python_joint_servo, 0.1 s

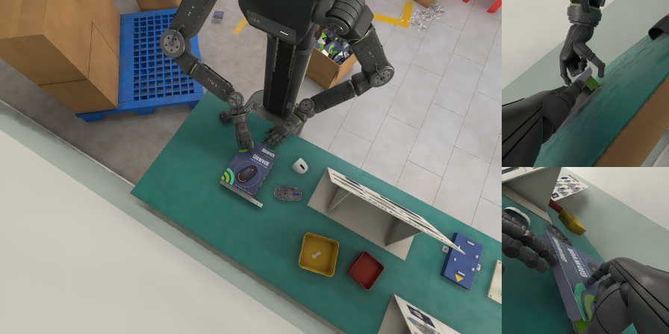R joints 60 19 -107 98 -7 -41 84, 450 97 819, 24 24 -94, 66 66 34, 46, tips 12 0 100, 12 82 101, 6 36 62, -8 34 56, -18 33 50. L joints -26 42 -33 112 105 23 -79, 347 169 765, 51 -17 -84, -80 27 -54, 26, tips 47 -87 62, 23 -121 81, 4 -130 83, -15 -121 82, -33 -103 72. Torso joints 767. Base. Camera 783 312 1776, -26 -16 -95, -51 86 -1
right.servo_j([1.042, 0.340, -1.874, 1.710, -0.129, -0.721, 1.464])
right.gripper.move(0.046)
right.move_thumb(0.012, 0.000, 0.100)
right.move_index(0.012, 0.082, 0.101)
right.move_middle(0.006, 0.036, 0.062)
right.move_ring(-0.008, 0.034, 0.056)
right.move_little(-0.018, 0.033, 0.050)
left.servo_j([-0.447, 0.742, -0.582, 1.958, 1.834, 0.408, -1.373])
left.gripper.move(0.026)
left.move_thumb(0.047, -0.087, 0.062)
left.move_index(0.023, -0.121, 0.081)
left.move_middle(0.004, -0.130, 0.083)
left.move_ring(-0.015, -0.121, 0.082)
left.move_little(-0.033, -0.103, 0.072)
torso.move(0.767)
base.move(0.000, 0.000, 0.000)

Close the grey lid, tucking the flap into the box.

right.servo_j([0.895, 0.432, -1.784, 1.724, -0.459, -0.662, 1.571])
right.gripper.move(0.047)
right.move_thumb(0.013, -0.001, 0.103)
right.move_index(0.013, 0.083, 0.105)
right.move_little(-0.018, 0.033, 0.049)
left.servo_j([-0.446, 0.741, -0.583, 1.957, 1.836, 0.408, -1.374])
left.move_index(0.022, -0.121, 0.081)
left.move_middle(0.004, -0.131, 0.082)
left.move_ring(-0.015, -0.122, 0.081)
left.move_little(-0.034, -0.103, 0.072)
